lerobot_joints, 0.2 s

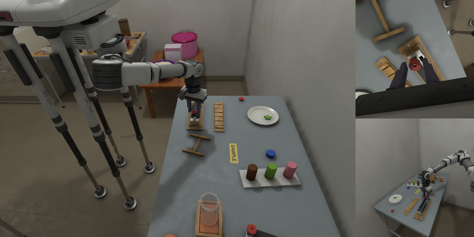R joints 62 109 -100 130 -81 71 163, 608 8 96, -1 0 -100, -99 15 1, 36. Torso joints 621. Base. Camera 853 -749 736, -31 69 -65, 94 34 -9
{"j1.pos": 61.8, "j2.pos": 109.1, "j3.pos": -99.8, "j4.pos": 129.8, "j5.pos": -80.6, "j6.pos": 70.7, "j7.pos": 163.0, "grip.pos": 32, "t1.pos": 621.5, "forward.pos": 0.0, "left.pos": 0.0, "turn_left.pos": 0.0}

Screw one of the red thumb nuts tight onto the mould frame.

{"j1.pos": 61.9, "j2.pos": 108.2, "j3.pos": -99.3, "j4.pos": 129.8, "j5.pos": -81.2, "j6.pos": 71.8, "j7.pos": 146.7, "grip.pos": 32, "t1.pos": 621.5, "forward.pos": -0.1, "left.pos": -0.1, "turn_left.pos": 0.0}
